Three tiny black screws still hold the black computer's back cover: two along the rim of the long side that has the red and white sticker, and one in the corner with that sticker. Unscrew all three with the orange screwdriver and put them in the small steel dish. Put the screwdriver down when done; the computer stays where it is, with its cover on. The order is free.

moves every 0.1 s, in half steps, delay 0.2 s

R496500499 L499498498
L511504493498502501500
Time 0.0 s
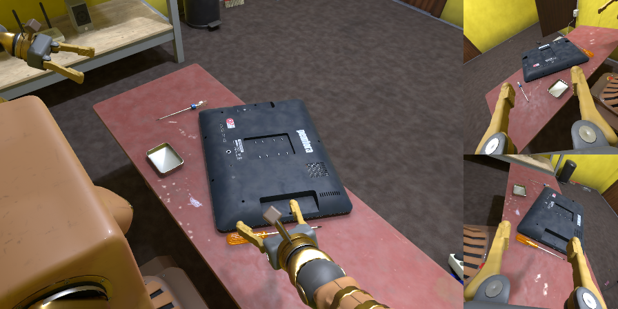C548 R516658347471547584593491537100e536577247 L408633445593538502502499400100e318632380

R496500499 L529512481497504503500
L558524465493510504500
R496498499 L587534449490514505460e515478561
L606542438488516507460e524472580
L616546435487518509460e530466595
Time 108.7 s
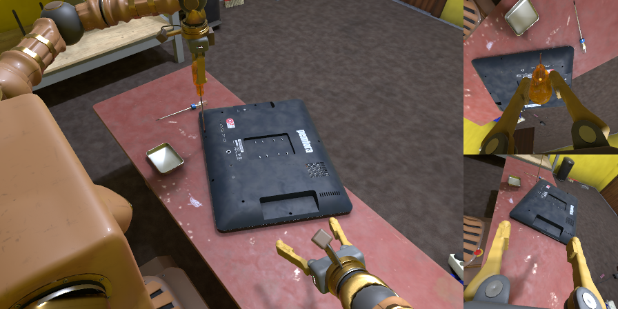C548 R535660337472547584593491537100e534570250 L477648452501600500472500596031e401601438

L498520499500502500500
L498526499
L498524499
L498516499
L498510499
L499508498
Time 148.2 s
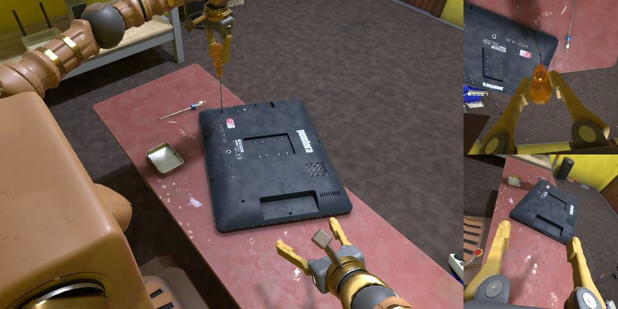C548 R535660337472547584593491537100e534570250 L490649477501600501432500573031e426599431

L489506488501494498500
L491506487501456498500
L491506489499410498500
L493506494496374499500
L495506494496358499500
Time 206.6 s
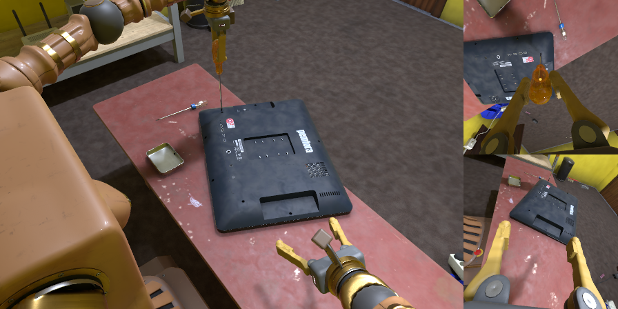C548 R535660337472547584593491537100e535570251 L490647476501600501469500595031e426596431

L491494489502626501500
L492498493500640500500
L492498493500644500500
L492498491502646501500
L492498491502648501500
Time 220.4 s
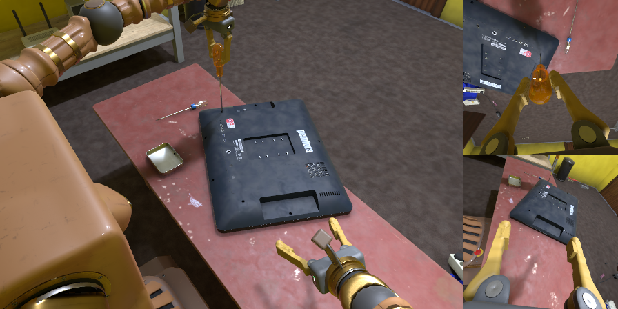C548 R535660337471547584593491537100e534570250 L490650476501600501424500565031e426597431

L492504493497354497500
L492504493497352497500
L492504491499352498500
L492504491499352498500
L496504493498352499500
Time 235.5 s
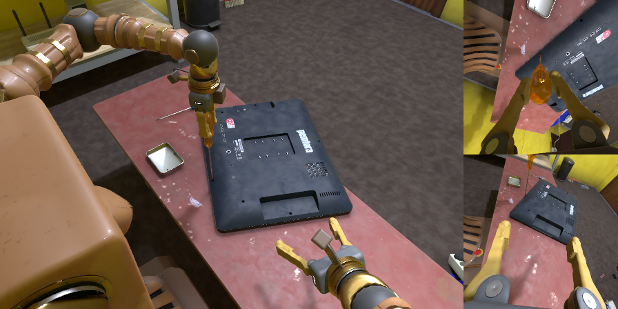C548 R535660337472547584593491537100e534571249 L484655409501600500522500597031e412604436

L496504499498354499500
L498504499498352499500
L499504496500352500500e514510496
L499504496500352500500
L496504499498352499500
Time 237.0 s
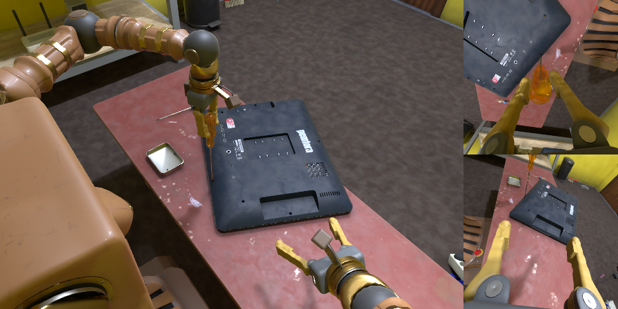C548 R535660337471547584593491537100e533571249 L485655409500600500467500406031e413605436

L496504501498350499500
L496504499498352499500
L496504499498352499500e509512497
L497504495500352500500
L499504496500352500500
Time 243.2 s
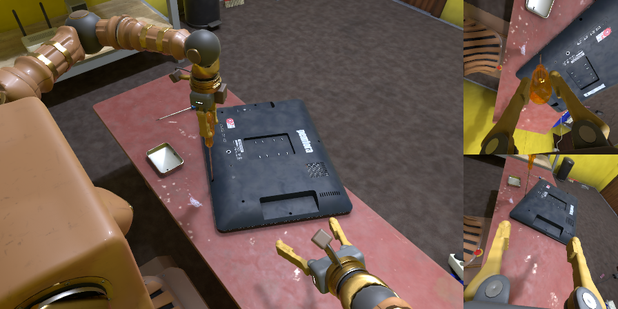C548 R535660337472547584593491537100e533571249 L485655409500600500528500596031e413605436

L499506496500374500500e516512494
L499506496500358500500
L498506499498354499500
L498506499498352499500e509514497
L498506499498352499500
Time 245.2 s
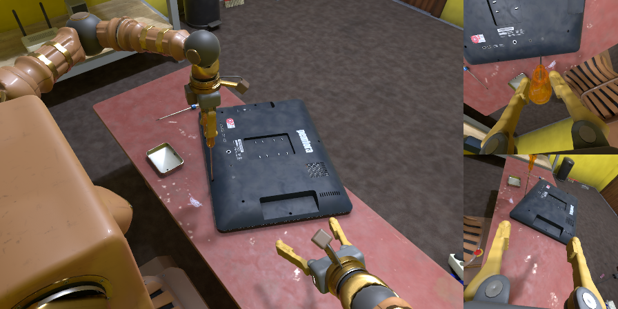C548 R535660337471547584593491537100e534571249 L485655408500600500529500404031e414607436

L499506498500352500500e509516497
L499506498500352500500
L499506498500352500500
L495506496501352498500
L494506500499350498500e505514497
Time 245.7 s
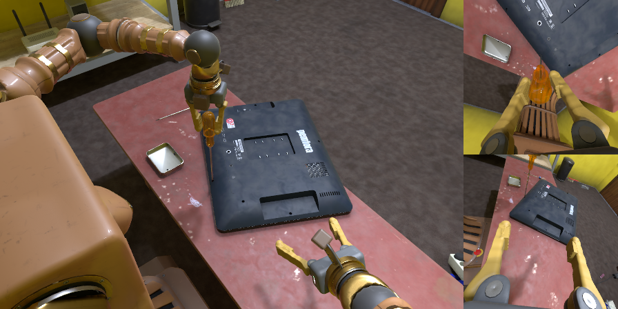C548 R535660337472547584593491537100e534571249 L485655408500600500599500487031e414607436

L494506498499358498500
L498506501498398499500
L499506498500442500500
L499506498500478500500
L499506498
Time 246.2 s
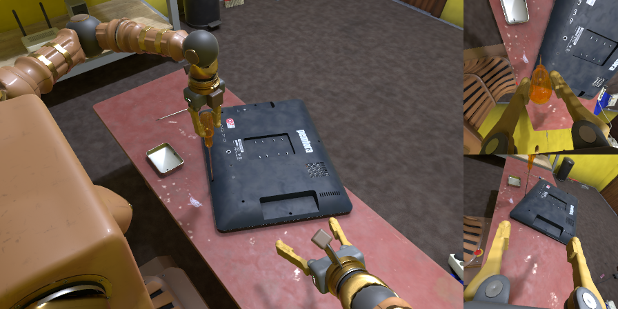C548 R535660337471547584593491537100e534571250 L484655408500600500570500571031e413608436

hold
hold
L498498499
L500492500500508500500
L500492500500546500500
L500492500500590500500e514504496
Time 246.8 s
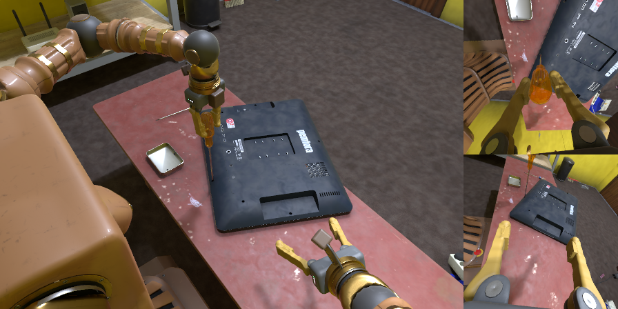C548 R535660337472547584593491537100e534571249 L485655408500600500566500575031e413608436

L499494498500626500500e514504496
L499496498500640500500
L499496496500646500500
L499498496500646500500e514504496
L497498497500646500500
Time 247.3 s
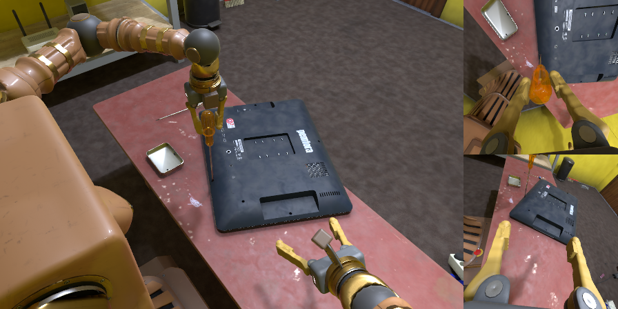C548 R535660337472547584593491537100e534571249 L485655408500600500594500534031e414607436

L497498497500646500500
L497496497500646500500e509508497
L499498498500648500500
L497498497500648500500
L496500499500648500500e509510497
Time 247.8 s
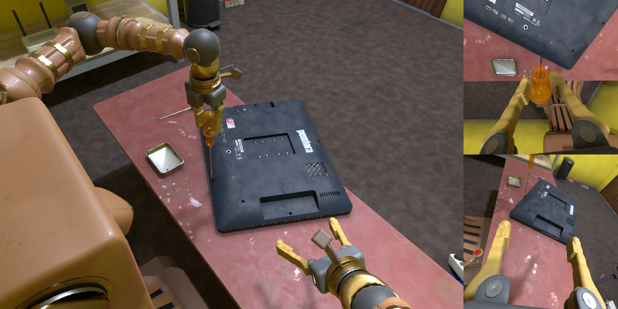C548 R535660337471547584593491537100e533571249 L485654408500600500570500429031e414606436

L494498498500646500500
L496498499500646500500
L496498499500646500500
L496498499500648500500e507506498
L496498499500648500500
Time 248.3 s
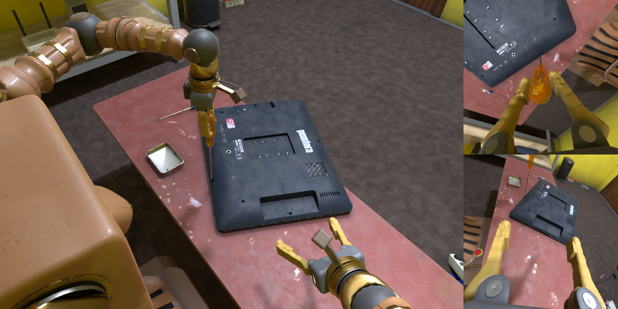C548 R535660337472547584593491537100e534571249 L484655408500600500474500403031e413606436

L496498499500648500500
L498496501500646500500e509508497
L498496501500646500500
L499498502500646500500
L498500501500648500500
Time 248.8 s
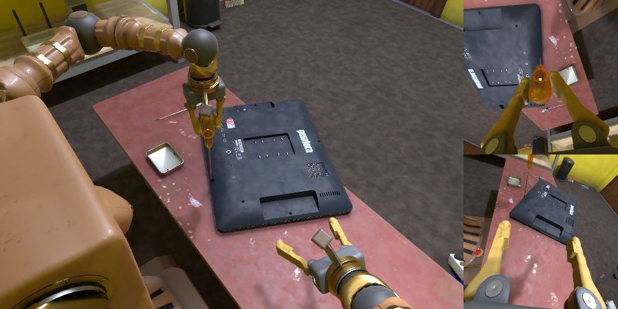C548 R535660337471547584593491537100e534571249 L484655408500600500403500474031e413606436

L500498500500648500500e514508496
L500496500500646500500
L501498496502646501500
L501498496502646501500
L500498500500648500500e514504496
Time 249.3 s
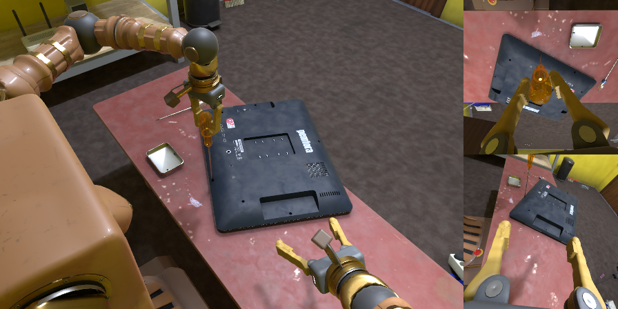C548 R535660337472547584593491537100e534571249 L484655409500600500429500571031e413606436

L500496500500640500500
L498498499500600500500
L496498499501556498500
hold
L496498499
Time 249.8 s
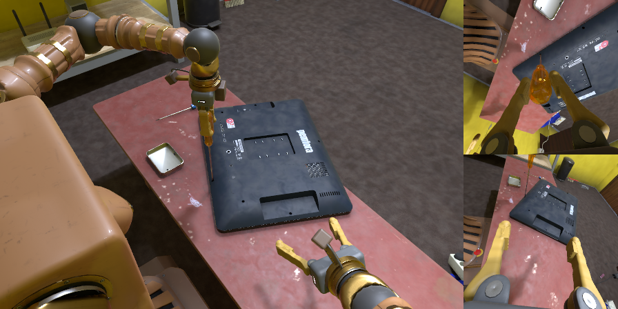C548 R535660337472547584593491537100e534571249 L485654409500600500519500598031e413605436

hold
hold
hold
L497504497
L497510497
L497510497
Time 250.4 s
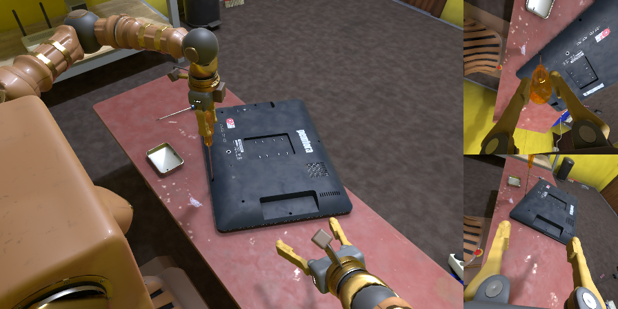C548 R535660337472547584593491537100e534571249 L484655409501600500528500596031e413605436

L499506496500492500500
L499504496500454500500e516514494
L499504496500410500500
L498504499498374499500
L498504499498358499500e516514494
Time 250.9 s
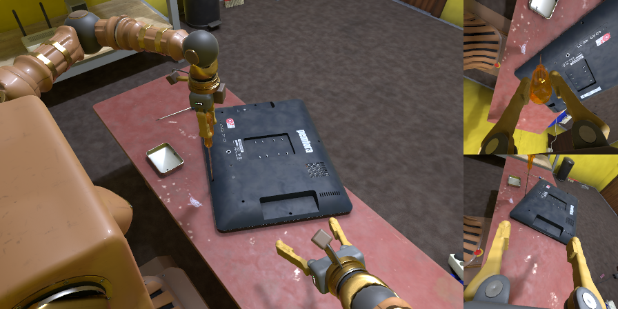C548 R535660337472547584593491537100e534571249 L484655408500600501516499599031e413606436

L498504499498354499500
L499504496500352500500
L499504496500352500500e516512494
L499504496500352500500
L498504499498352499500
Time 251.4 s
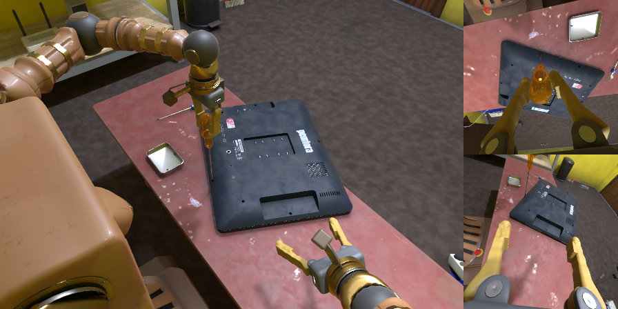C548 R535660337472547584593491537100e533571249 L485655408500600501427500568031e413606436

L498504499498350499500e509512497
L498504501498350499500
L498504501498350499500
L499504498500352500500e509516497
L499504498500352500500
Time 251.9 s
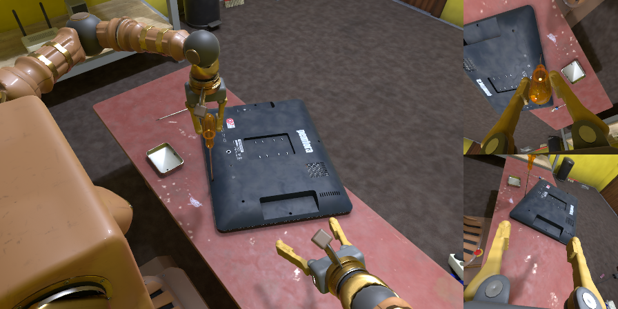C548 R535660337472547584593491537100e534571249 L485655408500600500404500470031e414607436

L499504498500352500500
L498504499500352500500
L498504499500352500500e509512497
L498504499500350500500
L496504499500350500500
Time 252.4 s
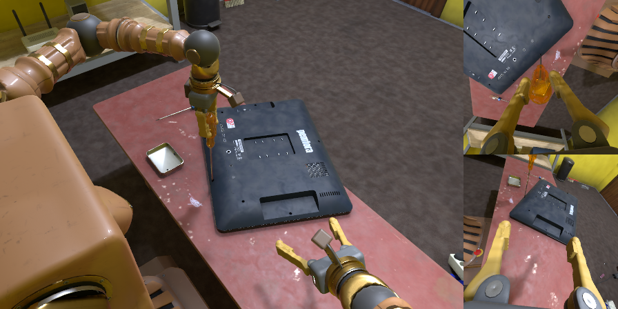C548 R535660337472547584593491537100e534571249 L485655408500600500477500403031e414607436

L496504499500352500500e509512497
L497506497500352500500
L497506497500352500500e512518495
L497506497500352500500
L499506498500352500500
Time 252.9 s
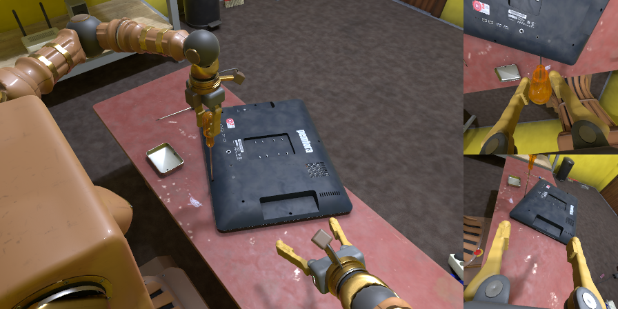C548 R535660337472547584593491537100e534571249 L485655408500600500573500432031e413608436

L499506498500352500500e509514497
L499506498500350500500
L499506498500350500500
L501506498500358500500e509514497
L501506498500398500500
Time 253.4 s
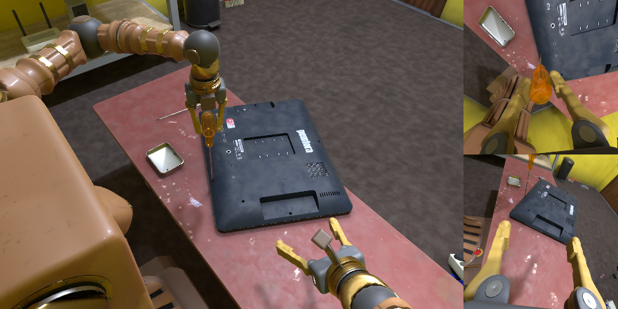C548 R535660337472547584593491537100e534571249 L485655408500600500596500529031e414608435

hold
L495506496501478498500
hold
hold
hold
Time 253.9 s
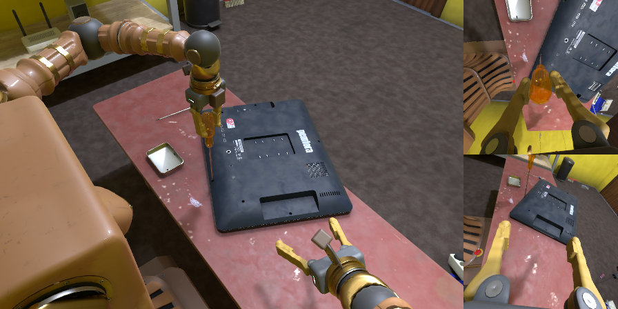C548 R535660337472547584593491537100e534571249 L485655408500600500566500575031e414609435

hold
L498498499
L499492504498508499500
L500490500500546500500
L500490500500592500500e516504494
L500494500500626500500
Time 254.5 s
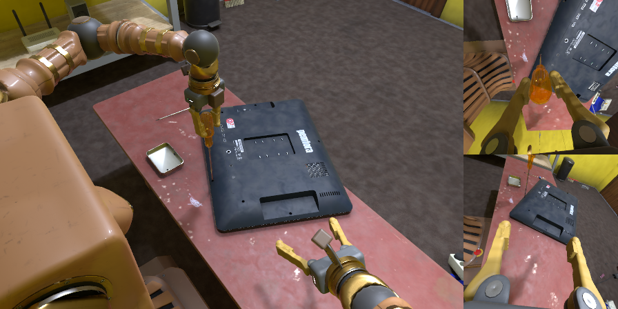C548 R535660337472547584593491537100e534571249 L485655408500600500568500574031e414609436

L498498499500640500500
L498498499500644500500
L499498498500646500500e509504497
L499498498500646500500
L499498498500648500500
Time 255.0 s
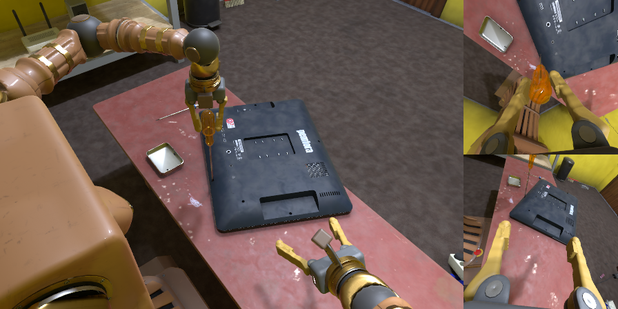C548 R535660337472547584593491537100e534571249 L485654409500600500600500494031e414608436

L499498498500648500500e514506496
L499498498500648500500
L498498499500646500500
L499496498500646500500e509508497
L499496498500646500500
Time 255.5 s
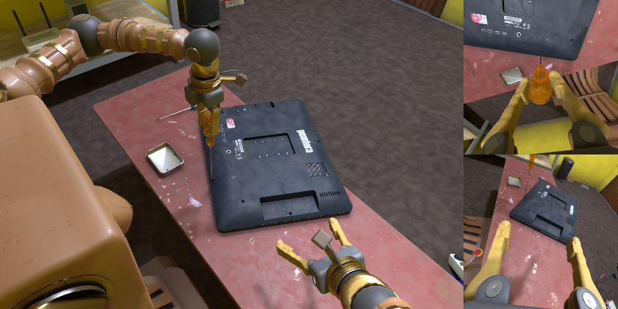C548 R535660337472547584593491537100e534571249 L485655408500600500545500411031e414608436

L499498498500648500500
L498500499500648500500
L498498499500648500500e507506498
L496496499500646500500
L496496499500646500500
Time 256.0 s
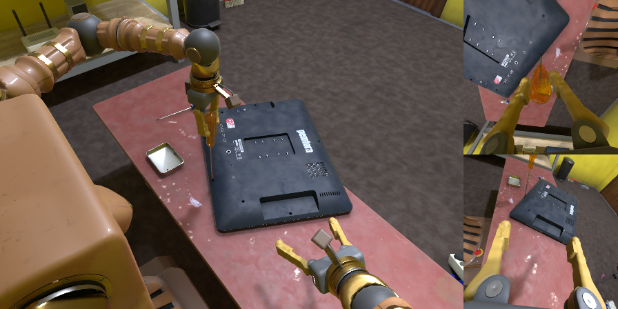C548 R535660337471547584593491537100e534571250 L485655408500600500445500416031e414607435

L496498499500646500500e509508497
L498498499500646500500
L498498499500648500500
L498498499500648500500
L499498498500648500500e514506496
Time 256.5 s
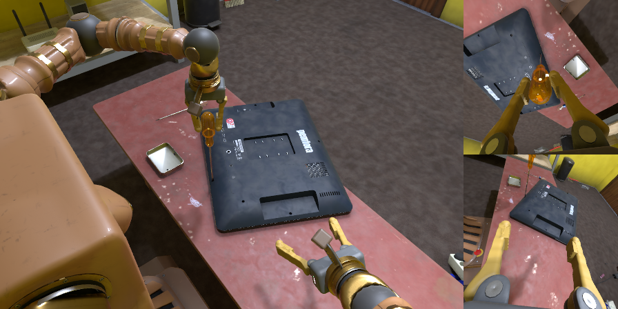C548 R535660337471547584593491537100e534571250 L485654409500600500400500505031e413607436

L499498498500646500500
L499498498500646500500
L500496500500646500500e514504496
L500498500500648500500
L496498499501640498500
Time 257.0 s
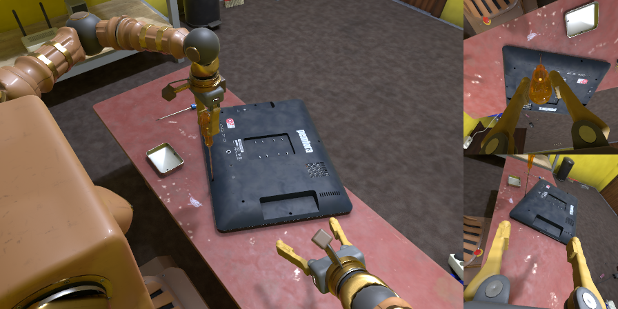C548 R535660337472547584593491537100e534571249 L485654409500600500454500589031e413606436

L496498499501600498500
L494498498501556498500
hold
hold
L499496498
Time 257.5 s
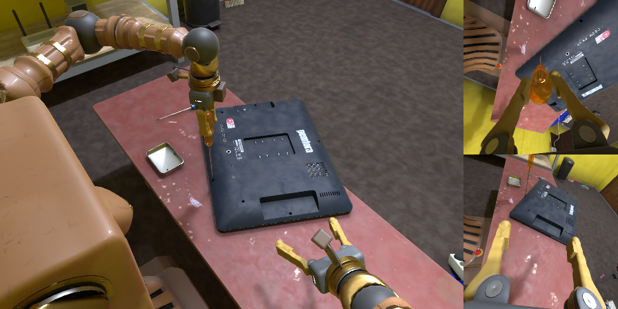C548 R535660337472547584593491537100e534571249 L485654409500600500527500596031e413606436

hold
L499498498
hold
L496504499
L496508499
L496510499
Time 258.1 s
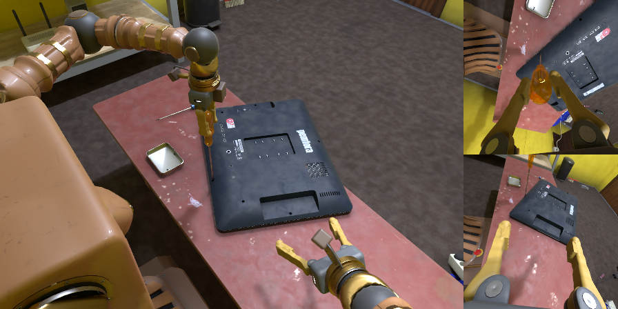C548 R535660337472547584593491537100e534571249 L485654409500600500528500596031e413605436

L499506496
L499504496500476500500e519518493
L499504496500432500500
L499504496500390500500
L499504496500364500500
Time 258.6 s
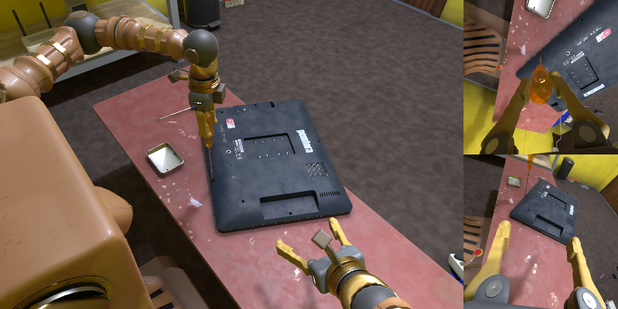C548 R535660337472547584593491537100e534571249 L485655408500600500526500597031e413606436

L499504496500354500500e516512494
L498504499498352499500
L498504499498352499500
L498504499498352499500e509514497
L499504496500352500500
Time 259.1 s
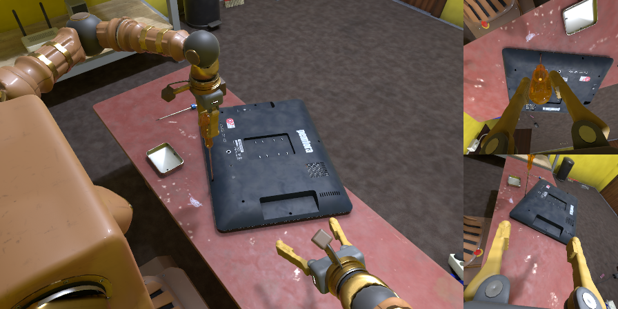C548 R535660337472547584593491537100e534571249 L485655408500600501442500581031e414607436

L499504496500352500500
L499504498500352500500e509514497
L496504501498350499500
L496504501498350499500
L499504498500350500500e509514497
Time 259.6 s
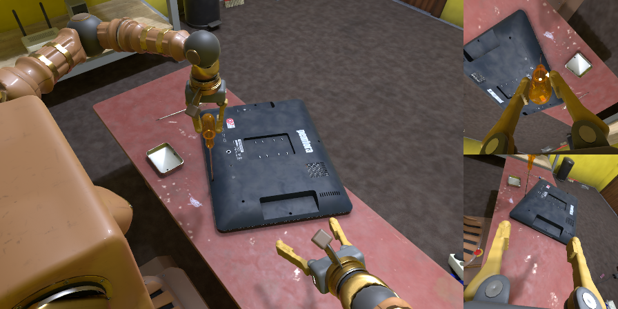C548 R535660337472547584593491537100e534571249 L485655408500600501400500491031e414607435

L497504497500352500500
L497504497500352500500
L497504497500352500500e512516495
L499504498500352500500
L499504496500352500500
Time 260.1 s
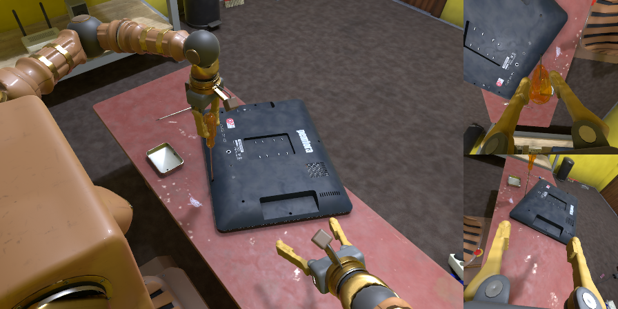C548 R535660337472547584593491537100e534571249 L485655408500600500458500409031e414608436

L496504499498352499500
L498504499498352499500e509510497
L498504499498352499500
L499504496500352500500e512518495
L499504496500352500500
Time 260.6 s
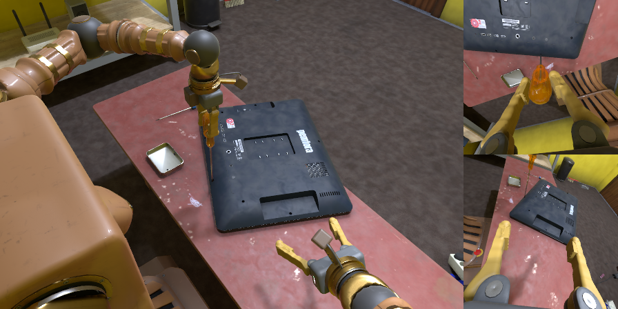C548 R535660337472547584593491537100e534571249 L485655408500600500557500418031e414608435

L499504498500350500500
L494504498499350498500e507516496
L497504495501352498500
L497504495501352498500
L501504496500376500500
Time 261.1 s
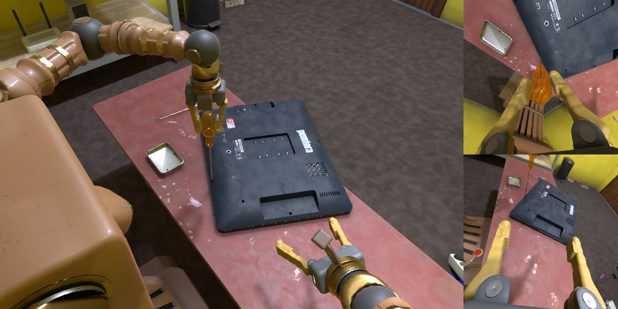C548 R535660337472547584593491537100e534571249 L485655408500600500600500509031e414609435

L499504502498420499500
hold
hold
hold
hold
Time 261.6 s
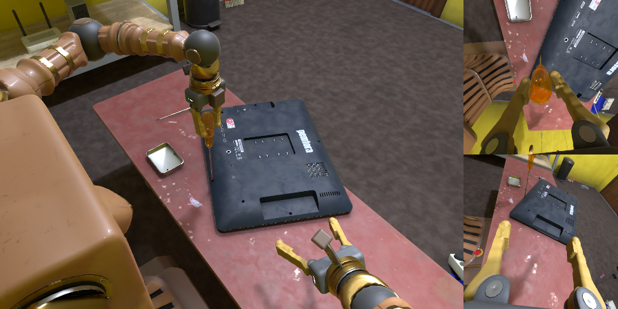C548 R535660337472547584593491537100e534571249 L485655408500600500568500573031e414610435

L498498499
L497492495502508499500
L497490495502546499500e516506494
L499490498500590500500e516506494
L496494499500626500500e516506494
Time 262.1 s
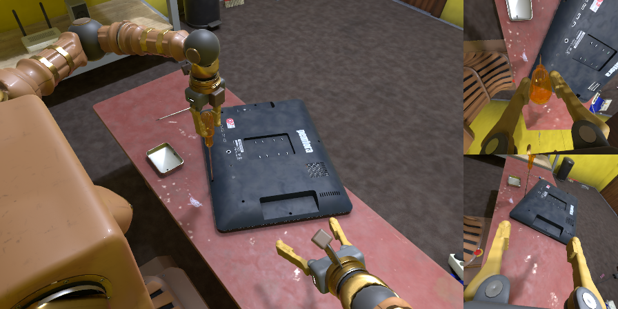C548 R535660337472547584593491537100e534571249 L485655409500600500567500575031e414610435

L498496499500640500500
L501498498500646500500
L500498500500646500500
L498498499500646500500e509504497
L499498498500646500500
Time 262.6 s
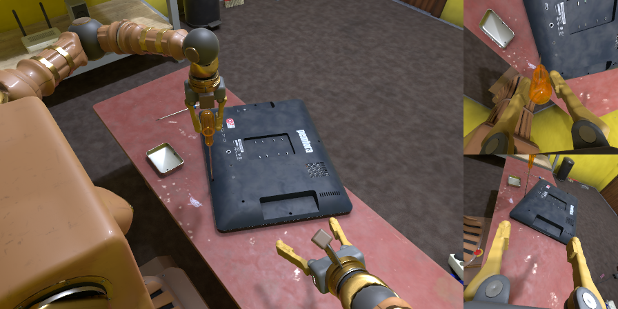C548 R535660337472547584593491537100e533571249 L485654408500600500600500504031e414609435

L499498498500646500500
L498498499500648500500e509504497
L498496499500648500500
L497498497500648500500
L499498498500646500500e514504496
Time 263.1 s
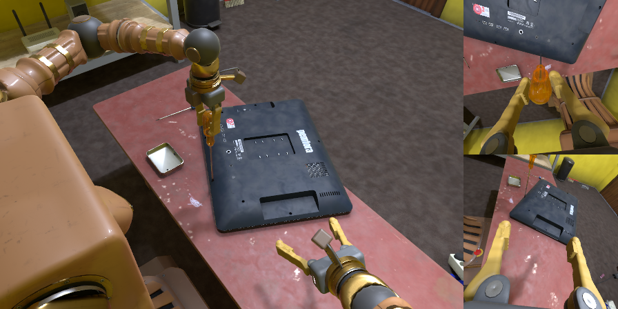C548 R535660337471547584593491537100e534571249 L485654408500600500563500422031e414608435

L499498498500646500500
L496498499500646500500
L498496499500648500500e509508497
L498496499500648500500
L496498499500648500500
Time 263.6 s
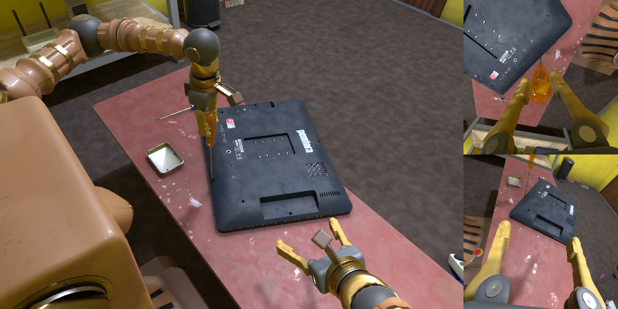C548 R535660337472547584593491537100e534571249 L485654408500600500455500411031e414608436

L496500499500646500500
L496498499500646500500e516506494
L498498499500646500500
L498498499500648500500
L501498498500648500500
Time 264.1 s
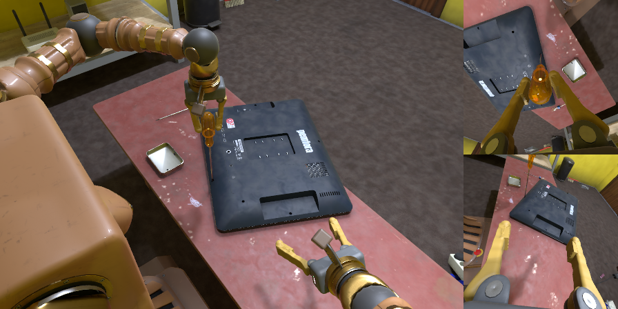C548 R535660337472547584593491537100e534571249 L485654408500600500400500495031e413607436

L500496500500646500500e516504494
L499498496502646501500
L499498496502646501500
L499498498500648500500e514504496
L499496498500640500500
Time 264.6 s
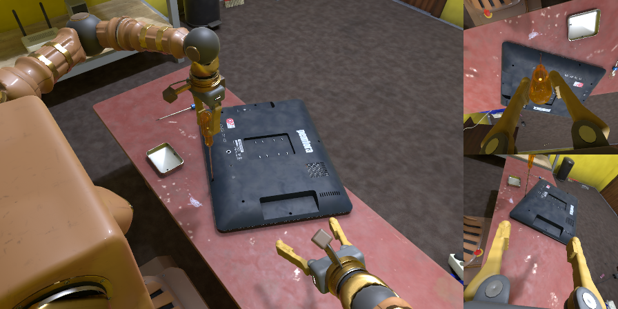C548 R535660337471547584593491537100e534571249 L485654409500600500445500583031e414607436

L496498499500600500500
L498498499500556500500
hold
hold
hold
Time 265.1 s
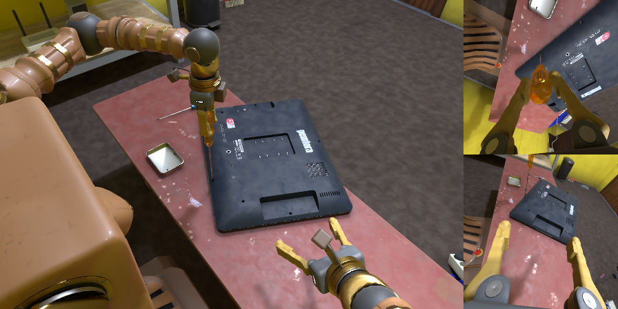C548 R535660337472547584593491537100e533571249 L485654408500600500526500597031e414606436

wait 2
L496500499501500498500
L494506498
L494510498
L497510497
L499506496500494500500
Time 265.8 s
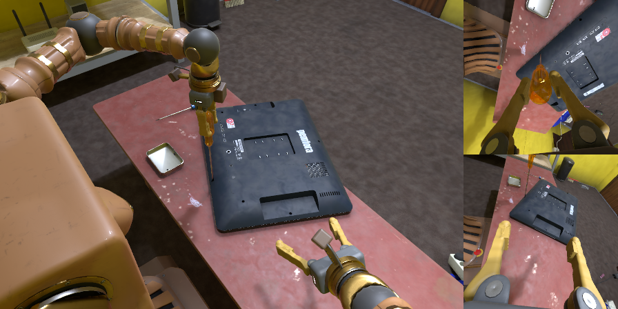C548 R535660337472547584593491537100e533571249 L485655408500600500528500596031e413606436

L499506496500454500500e519516493
L497506497498410499500
L497506497498374499500
L496506499498358499500e512514495
L497506497498352499500
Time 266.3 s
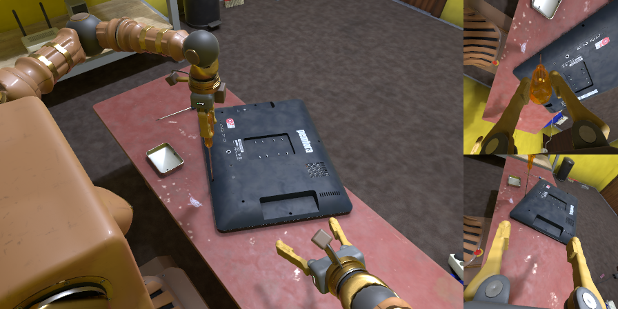C548 R535660337472547584593491537100e534571249 L485655408500600501509499600031e413607436

L497506497498352499500
L497506497498352499500e512516495
L497506497498352499500
L497506497498352499500
L499506498498352499500
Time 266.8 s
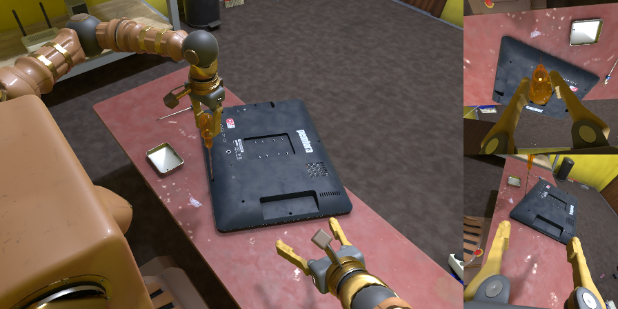C548 R535660337472547584593491537100e534571249 L484655408501600501420500560031e413608436

L499506498498352499500e512516495
L498506499498352499500
L498506499498350499500
L501506498500350500500e509514497
L499506498500350500500
